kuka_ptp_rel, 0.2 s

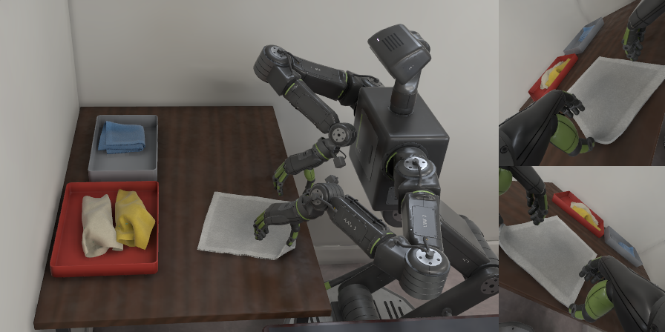R joints 110 3 -102 139 -111 100 -39, 290 5 857, 8 0 -100, 99 -8 8, 55, tips 15 12 124, 21 82 125, 4 82 125, -12 83 122, -28 85 109. L joints 80 78 -79 141 68 -56 36, 365 196 858, 5 -6 -100, -83 55 -7, 54, tips 14 -12 124, 21 -82 125, 4 -82 125, -13 -82 122, -28 -84 110. Torso joints 287. Base. Camera 647 1441 1935, -13 -82 -56, -99 12 6

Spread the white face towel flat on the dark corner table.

R: PTP_REL {A1 0.50, A2 1.07, A3 0.99, A4 0.26, A5 0.56, A6 -0.27, A7 -0.66}
R: GRIP(60.4)
R: SET_thumb({thumb_x -0.1, thumb_y -2.0, thumb_z 0.0})
R: SET_middle({middle_x 0.0, middle_y 1.6, middle_z 0.0})
R: SET_ring({ring_x 0.0, ring_y 1.6, ring_z 0.0})
L: PTP_REL {A1 1.02, A2 -0.56, A3 0.90, A4 -0.59, A5 2.32, A6 -1.35, A7 -0.19}
L: GRIP(60.2)
L: SET_thumb({thumb_x 0.9, thumb_y 1.6, thumb_z 0.0})
L: SET_index({index_x 0.0, index_y -1.7, index_z 0.0})
L: SET_middle({middle_x -0.1, middle_y -1.8, middle_z 0.0})
L: SET_ring({ring_x 0.0, ring_y -2.0, ring_z 0.0})
L: SET_little({little_x 0.9, little_y -1.9, little_z 0.0})
